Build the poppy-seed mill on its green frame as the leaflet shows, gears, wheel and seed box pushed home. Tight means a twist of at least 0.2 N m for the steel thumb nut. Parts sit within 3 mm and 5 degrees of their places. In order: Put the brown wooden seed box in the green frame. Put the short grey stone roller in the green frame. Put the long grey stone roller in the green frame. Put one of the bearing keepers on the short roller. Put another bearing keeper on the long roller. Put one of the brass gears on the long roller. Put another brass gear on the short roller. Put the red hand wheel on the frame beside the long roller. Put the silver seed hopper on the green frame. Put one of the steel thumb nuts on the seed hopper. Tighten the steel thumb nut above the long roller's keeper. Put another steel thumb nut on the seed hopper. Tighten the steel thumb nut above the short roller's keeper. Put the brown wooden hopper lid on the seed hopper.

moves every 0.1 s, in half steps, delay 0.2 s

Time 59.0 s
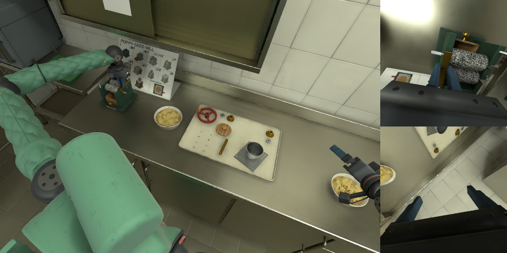C552 R637650335511550586422451538110e624661167 L408718489500600501407499537025e314658404

L498486498
L507474493500496498500
L525466484500486498500
L551466472500470500500
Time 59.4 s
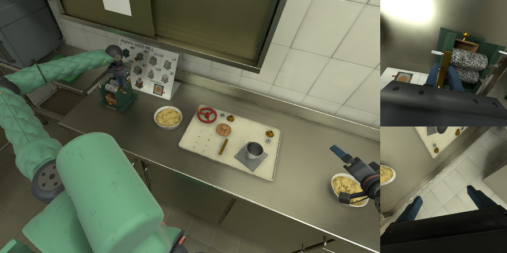C552 R637650335511550586422451538110e624661167 L408717489500600501407499537024e314657404

L580476456500454500500
L602486446500442500510
L611492441500436500500e551490547
L618496436498432498500e562484553
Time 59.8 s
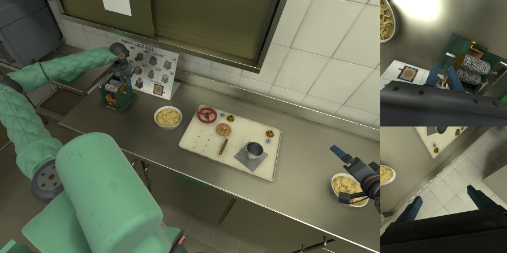C552 R637650335511550586422451538110e624661167 L421711482500600501401500512024e319656410

L616500436498432498500e566486553
L616502436500430498500e572490554
L615504438500432498500e578492555
L616506436498432498500e586494556
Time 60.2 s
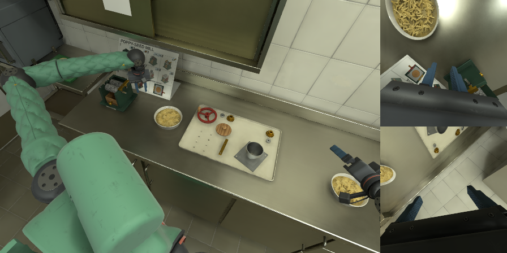C552 R637650335511550586422451538110e624661168 L447711468500600501407500462034e332653420

L616510436498430498500e590494555
L613512437500432498500e597496552
Re507498509 L615514438500432498500e605498551
L615516438498432498500e614500549
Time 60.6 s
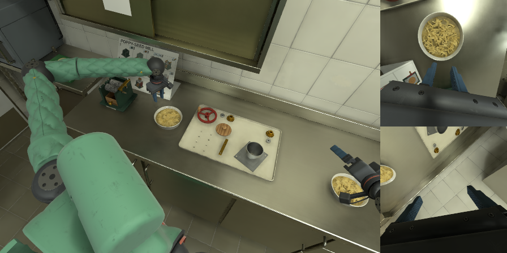C552 R637650335511550586422451538110e624662167 L472713455500600501438500422034e350652431

L616516436498430498500
L614522435500430498500
L615522438500432498500
L615524440500432498500e627510531
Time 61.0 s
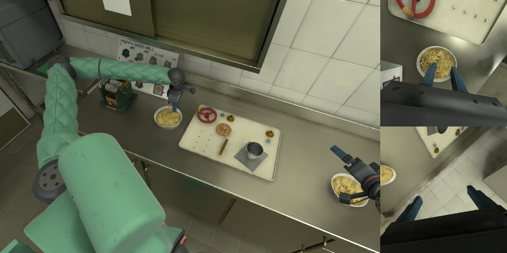C552 R637650335511550586422451538110e624661167 L497718441500600500483500401034e374652440

Re507496509 L613526439500432498500e632506523
L611528439500432498500
L611532439498432498500
L609530441498434498500
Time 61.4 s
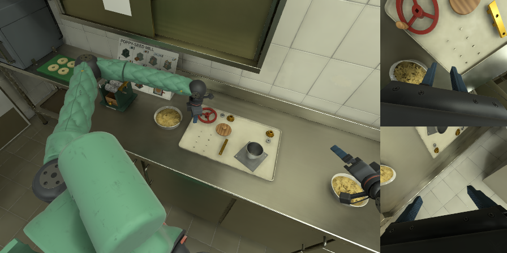C552 R637650335511550586422451538110e624661167 L522724428500600501533501406034e401653445

L605534442500438498500e630522497
L600532445500440498500
L587530451500448498500
L567530462500458498500
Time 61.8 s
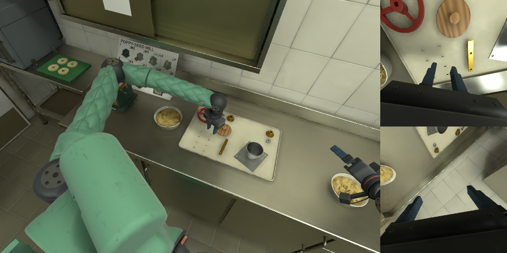C552 R637650335511550586422451538110e624661167 L546731415500600500573500431034e426658444

L545522475500472498500
L527516484500482498500
L511508492
L501502496500498500500
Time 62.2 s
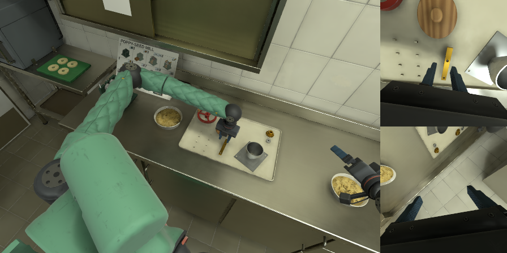C552 R637650335511550586422451538110e624661168 L559737408500600500589500454034e439662442

hold
L498498500
hold
L498498500
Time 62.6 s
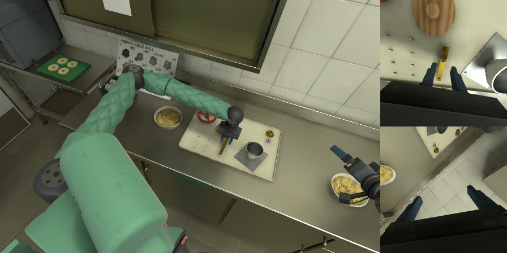C552 R637650335511550586422451538110e624661167 L560738407500600500590500456034e440662442

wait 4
L494496499
L492496501
hold
hold
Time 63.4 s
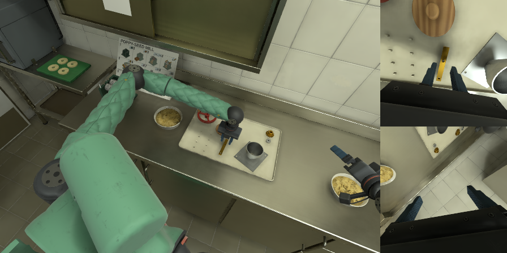C552 R637650335511550586422451538110e624661167 L560738408500600500590500456034e439662442

hold
L498508500
L498520502500498500500
L498532502
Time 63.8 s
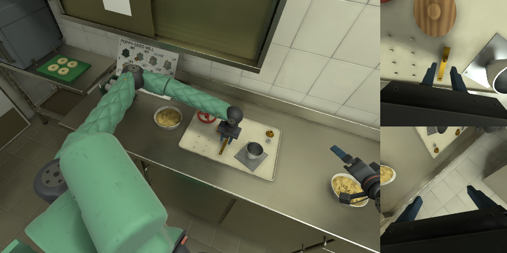C552 R637650335511550586422451538110e624661167 L560738408500600500590500456034e439662442

L500536502
L498530502
L498518500500500500466
L498508500
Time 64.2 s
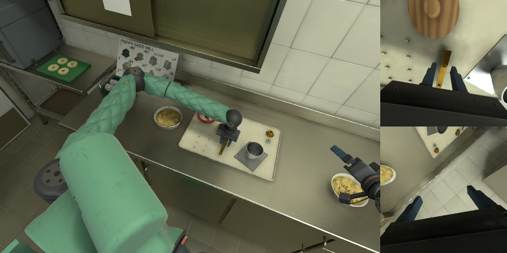C552 R637650335511550586422451538110e624661167 L560747408500600500590500457034e440667442

hold
L496498499
hold
hold
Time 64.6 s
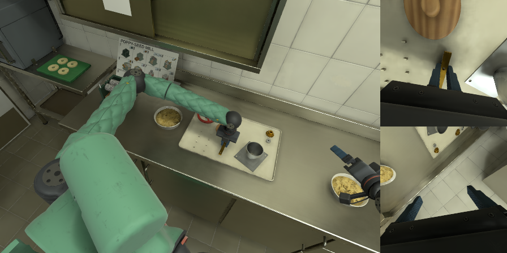C552 R637650335511550586422451538110e624661167 L560748408500600500590500457015e440668442

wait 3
L498490498e512494498
L496478499
L487456504
L474440510
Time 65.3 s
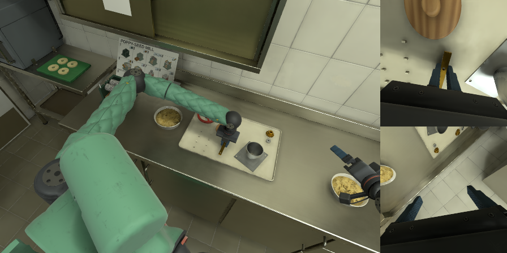C552 R637650335511550586422451538110e624662168 L560747408500600500590500457015e440666442

L448434522
L421438536
L401450547500498500500
L390456555e394478507
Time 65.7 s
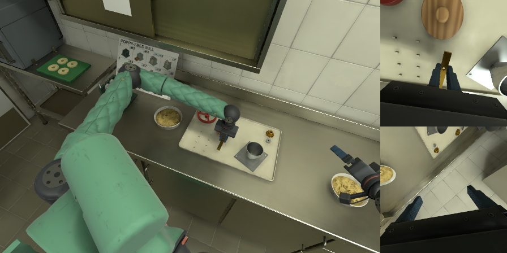C552 R637650335511550586422451538110e624662168 L552735412500600500590500457015e428659444

L384460556e386478502
L382462556e385480496
L382466556500498500500e386488490
L379466558e385492484
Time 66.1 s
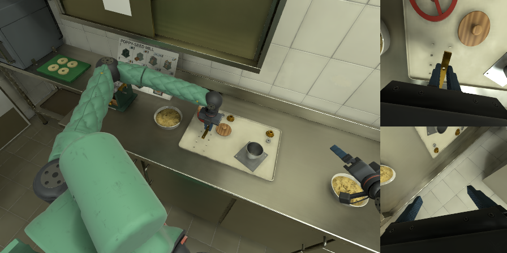C552 R637650335511550586422451538110e624661167 L529727424501600500590500457015e401654445

L379468558500498502500e384496479
L377470559e385498473
L379470559e392494468
L375474559500498500500e393498462
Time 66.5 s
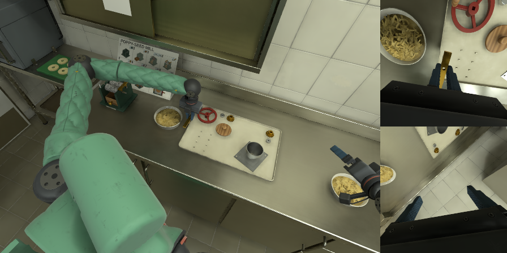C552 R637650335511550586422451538110e624661167 L504720436500600500591500458015e374652440

L377474559e395502459
Re508502511 L379476558e406502456
L375478561500498502500e410500453
L375480559
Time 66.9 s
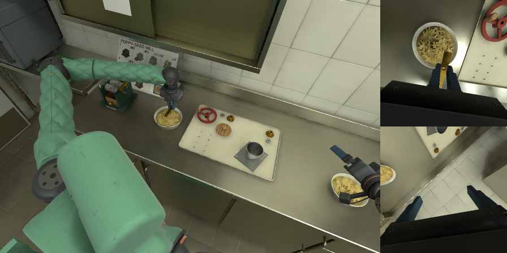C552 R637650335511550586422451538110e623661167 L478715449501600500591499459015e350652431

L379480558500498500500
L377482559
L377484559
L377488557e445504455
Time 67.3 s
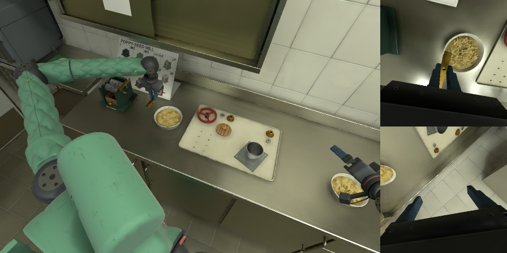C552 R637650335511550586422451538110e624661167 L452711462501600500592499460015e330654419

L377488559500498502500e446504455
L379488559e454504458
L377492559500498500500
L379494558
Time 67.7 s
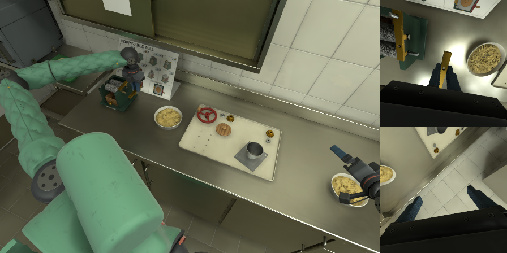C552 R637650335511550586422451538110e624661167 L426709475500600499592500461015e317655408

L377494557502498500500
L384496556
L395500550
L414504541500498502500
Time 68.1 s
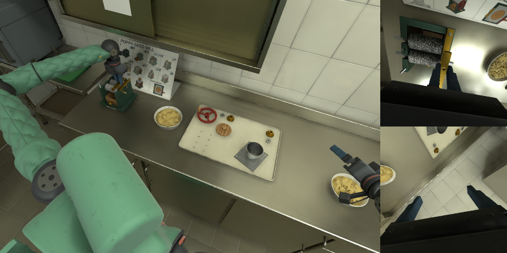C552 R637650335511550586422451538110e624662168 L400709488501600500592499462015e309658399

L439504529
L459504518
L476504508
L491502503
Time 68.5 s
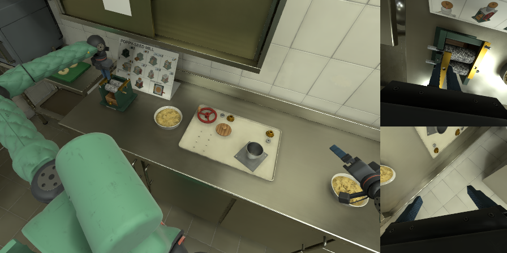C552 R636650335511550586422451538110e624662168 L383710497500600499593499463015e306659396

hold
hold
L501496496
hold
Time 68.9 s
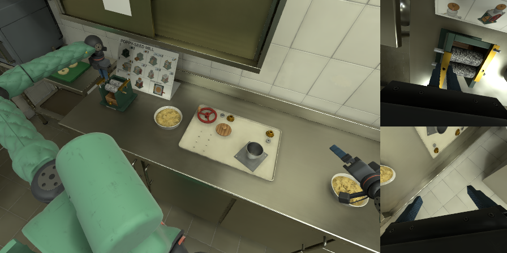C552 R636650335511550586422451538110e624662168 L381711498500600500593500463015e306659396

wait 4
L503496496
L505494497
hold
hold
hold
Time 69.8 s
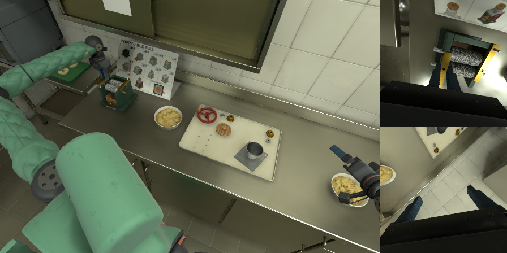C552 R636650335511550586422451538110e624662168 L382711498500600500593500463015e306659396

L500498498
L500500500
L502504500
L502506498
L500506498
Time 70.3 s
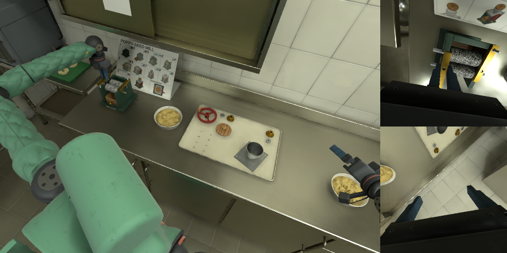C552 R636650335511550586422451538110e624662168 L382712498500600499593500463015e307659397

L500506498
L500506498
L501506496
L499508496
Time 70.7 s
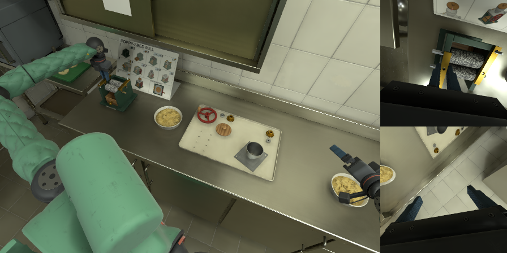C552 R636650335511550586422451538110e624662168 L382715498500600500593500463015e307659397

L501508496
L500506498
L500506498e507496505
L500508498e507496507
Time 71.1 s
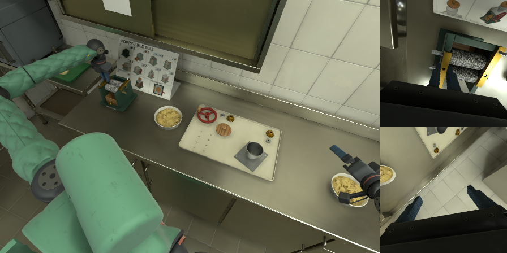C552 R636650335511550586422451538110e624662168 L382717498500600500593500463015e307660397

L500506498e507498507
L501504496e507500507
L500496498
hold
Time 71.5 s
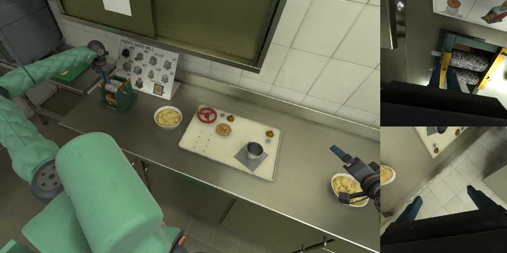C552 R637650335511550586422451538110e624661168 L382718498500600500593500463015e307659397

hold
hold
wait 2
L501496496500500500510
L501496496500500500509
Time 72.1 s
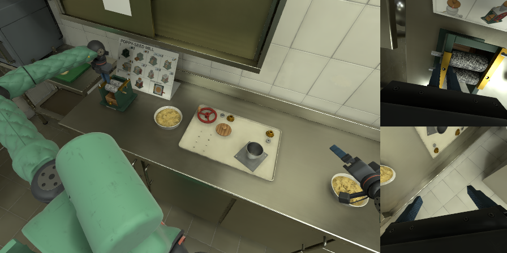C552 R636650335511550586422451538110e624661168 L382718498500600500593500463015e307659397

hold
hold
L500492498
L498484498
L507476495
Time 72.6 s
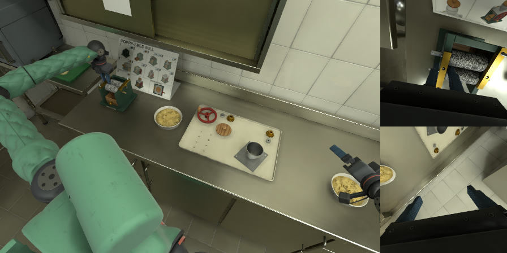C552 R636650335511550586422451538110e624661168 L382718498500600500593500463024e307659397

L528466492502500498500
L555464489505500497520
L586472481507502497500
L611484477509502497500
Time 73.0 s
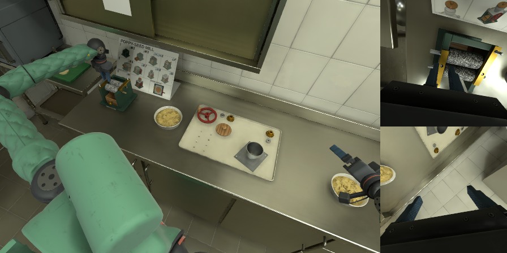C552 R636650335511550586422451538110e624661168 L386713497501600501593499463024e308658398

L624492475511502496500
L628496474511502494500
L628498474511502494500e549492548
L628498474511502494500e555490551
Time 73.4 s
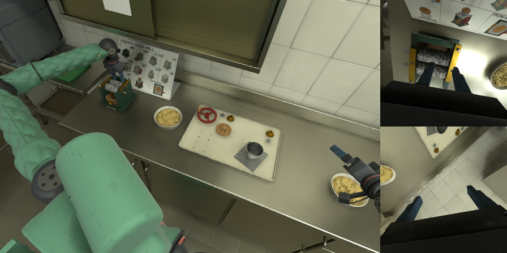C552 R637650335511550586422451538110e624661168 L410711493503600507592500461044e315657405

L628500474511500494500e562488555
L626504474511500494500
L627502476511502494500
L628506474511502496500
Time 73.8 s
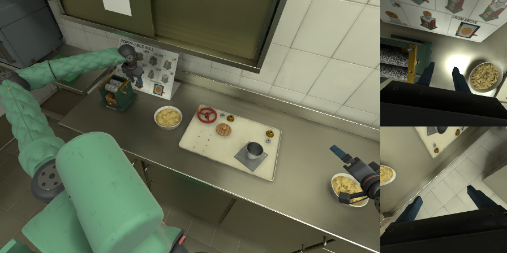C552 R637650335511550586422451538110e624661168 L438711487507599515592499461044e326655416

L626506474511502494500e582498556
L628510474511502494500e586494554
L625510476511502494500
L628512474511502494500
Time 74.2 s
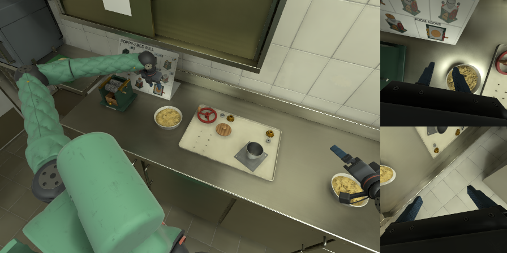C552 R637650335511550586422451538110e624661167 L465713482511597523591499460044e342655427

L625514476511502496500
L625516476511502496500e608502546
L625518476511502494500
L625518476511502494500
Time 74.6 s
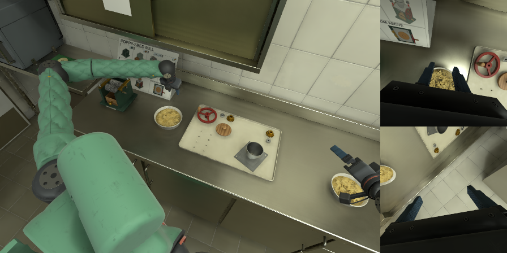C552 R637650335511550586422451538110e624661167 L493717477514594530591500458044e364655437

L622520475511502494500
L622520475511500494500e619516527
Re507496509 L626522474511500494500e626512522
L625524476511502494500e627516516
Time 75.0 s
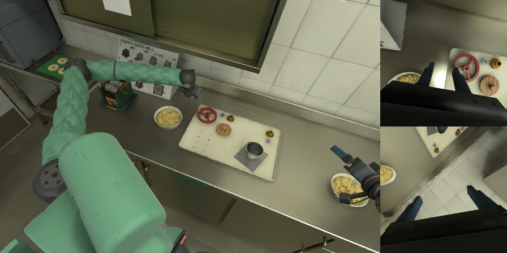C552 R637650335511550586422451538110e624661167 L520721472518591537590499457044e387658443

L624530475511502496500e628524511
L621522477511502496500e627520502
L615526476511502496500e622524497
L609526477511502494500e617526492
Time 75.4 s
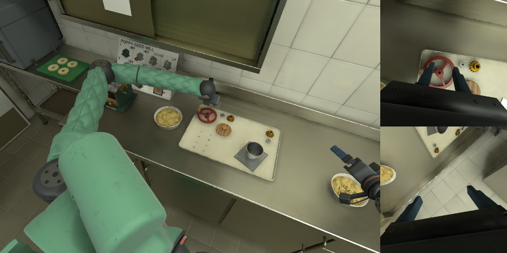C552 R637650335511550586422451538110e624662167 L547727466522587544590500457044e413661445

Re507496509 L590528482509500495500
L571522487507500497500
L550516490507500497500
L527514494
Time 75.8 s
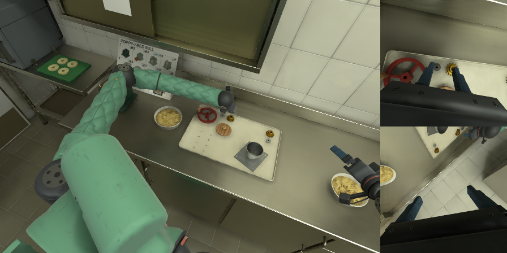C552 R637650335511550586422451538110e624661168 L570734462524584549590500456044e433664443

L513506496
L502502500
hold
hold
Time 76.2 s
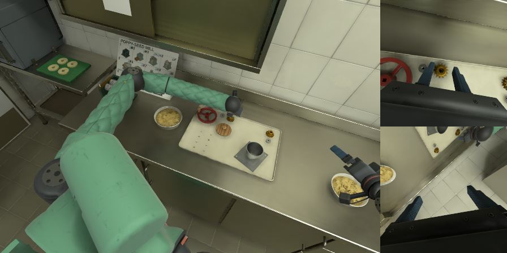C552 R637650335511550586422451538110e624661167 L576737460525582551590500456044e438666442

hold
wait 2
L494498501
hold
hold
